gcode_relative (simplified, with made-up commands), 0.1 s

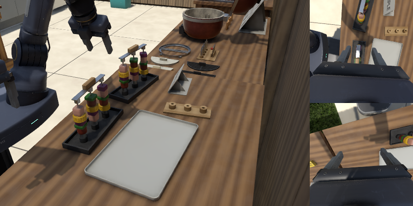R 421 -201 252, 0 0 -100, 0 100 0, 110. L 432 186 283, -7 41 -91, 99 16 0, 61. Base. Camera 1011 -494 627, -41 74 -54, 88 48 0

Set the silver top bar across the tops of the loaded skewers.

T2 G91 G1 X-0.2 Y8.6 Z3.9 A0.0 B0.0 C0.0 S79.6
